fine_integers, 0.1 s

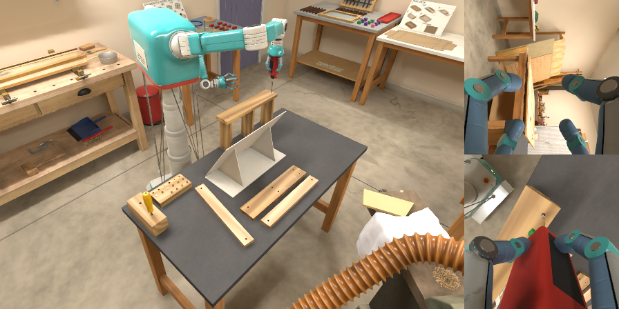R 467 -359 378, -1 1 -100, 4 -100 -1, 35, tips 0 -23 122, 25 0 122, 0 25 123, -24 0 122. L 506 96 99, 96 -29 2, 19 67 71, 56, tips 0 34 123, 34 0 123, 0 -35 123, -35 0 123. Base. Camera -472 -1521 1033, 39 66 -65, 86 -50 1
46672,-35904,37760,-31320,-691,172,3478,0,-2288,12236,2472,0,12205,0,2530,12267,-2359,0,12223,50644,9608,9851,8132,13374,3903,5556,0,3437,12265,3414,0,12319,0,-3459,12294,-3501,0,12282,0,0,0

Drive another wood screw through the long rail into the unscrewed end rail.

46616,-35942,37123,-31306,-664,269,2002,0,1006,9938,-1827,0,8705,0,-1977,8566,1937,300,8627,50709,9581,9827,8138,13385,3900,5533,0,3487,12247,3446,0,12326,0,-3427,12268,-3548,0,12282,-8,0,0
